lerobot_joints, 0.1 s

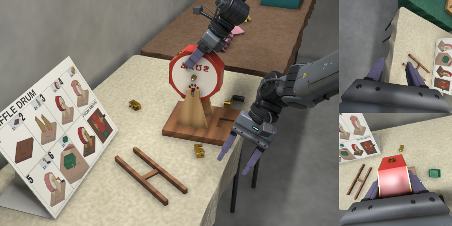R joints 26 30 -73 120 -21 -95 -71, 377 -58 249, 57 -10 -81, -25 -97 -5, 62. L joints 22 77 -91 128 12 -62 -30, 272 359 174, 44 21 -87, 87 -34 35, 58. Torso joints 603. Base. Camera 391 1131 814, 4 -84 -54, -100 -5 0
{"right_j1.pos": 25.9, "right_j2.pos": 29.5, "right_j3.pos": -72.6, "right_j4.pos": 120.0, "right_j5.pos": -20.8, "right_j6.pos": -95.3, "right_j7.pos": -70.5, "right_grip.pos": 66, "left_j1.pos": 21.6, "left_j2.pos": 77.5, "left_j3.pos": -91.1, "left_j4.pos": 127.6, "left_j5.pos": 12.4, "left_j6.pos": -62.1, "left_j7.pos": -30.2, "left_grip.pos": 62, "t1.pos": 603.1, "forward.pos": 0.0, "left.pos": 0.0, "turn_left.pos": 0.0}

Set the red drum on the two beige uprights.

{"right_j1.pos": 26.7, "right_j2.pos": 29.9, "right_j3.pos": -74.3, "right_j4.pos": 118.5, "right_j5.pos": -21.0, "right_j6.pos": -93.3, "right_j7.pos": -68.5, "right_grip.pos": 56, "left_j1.pos": 21.6, "left_j2.pos": 77.5, "left_j3.pos": -91.0, "left_j4.pos": 127.6, "left_j5.pos": 12.3, "left_j6.pos": -62.0, "left_j7.pos": -30.1, "left_grip.pos": 62, "t1.pos": 603.3, "forward.pos": 0.0, "left.pos": 0.1, "turn_left.pos": 0.0}
